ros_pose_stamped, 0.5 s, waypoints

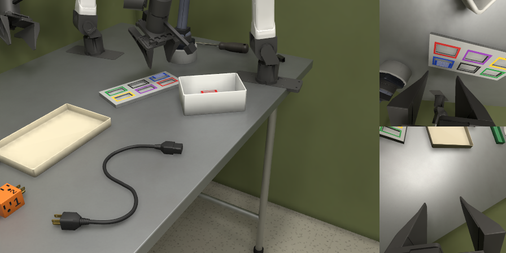R 329 -344 919, 52 35 -78, 85 -24 46, 75. L 191 17 866, -22 -33 -92, 87 -49 -3, 62. Camera 1187 541 1334, -78 -34 -52, -39 92 -1
right_pose: {position: {x: 0.3292, y: -0.3440, z: 0.9187}, orientation: {x: 0.714, y: 0.616, z: 0.331, w: 0.039}}
right_gripper: {position: 0.0750}
left_pose: {position: {x: 0.1910, y: 0.0168, z: 0.8657}, orientation: {x: 0.842, y: 0.499, z: -0.182, w: 0.089}}
left_gripper: {position: 0.0620}

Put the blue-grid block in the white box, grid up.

left_pose: {position: {x: 0.1818, y: 0.0109, z: 0.8257}, orientation: {x: 0.843, y: 0.500, z: -0.173, w: 0.097}}
